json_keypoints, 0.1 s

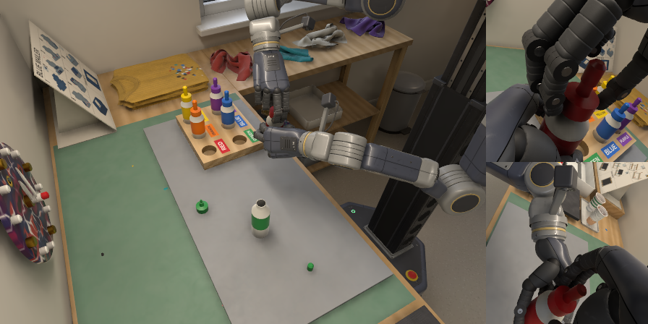R 455 -114 257, 2 1 -100, 29 96 1, 39, tips 15 20 124, 24 74 125, 7 74 125, -10 40 66, -21 39 59. L 449 -137 184, -26 -84 -47, -95 32 -4, 15, tips 15 -29 123, 23 -56 124, 6 -63 124, -10 -44 56, -22 -42 51. Base. Camera 805 423 731, -31 -63 -71, -89 45 -1
{"right": {"points": [453.0, -114.7, 377.4, 446.6, -142.3, 257.1, 463.9, -85.4, 257.8], "thumb": [15.3, 19.7, 124.1], "index": [23.6, 74.2, 125.3], "middle": [6.6, 74.1, 125.5], "ring": [-9.8, 40.3, 65.8], "little": [-21.4, 38.9, 59.5]}, "left": {"points": [480.4, -35.9, 240.5, 432.2, -131.6, 183.7, 465.8, -142.8, 185.2], "thumb": [15.0, -28.9, 123.2], "index": [23.5, -55.8, 123.8], "middle": [6.4, -62.8, 124.5], "ring": [-10.5, -43.8, 55.7], "little": [-22.0, -41.6, 50.6]}, "base": [0.0, 0.0, 0.000]}

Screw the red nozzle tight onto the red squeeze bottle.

{"right": {"points": [453.5, -114.8, 376.9, 458.6, -142.6, 256.5, 451.7, -83.4, 257.3], "thumb": [14.9, 19.4, 124.0], "ring": [-9.8, 40.3, 65.7], "little": [-21.2, 38.9, 59.5]}, "left": {"points": [500.9, -44.8, 240.4, 435.1, -129.0, 184.7, 453.5, -141.2, 185.7], "thumb": [15.0, -37.8, 121.7], "index": [22.5, -52.4, 123.4], "middle": [6.1, -57.7, 122.6], "ring": [-10.7, -43.6, 55.4], "little": [-21.5, -41.6, 50.7]}, "base": [0.0, 0.1, 0.000]}
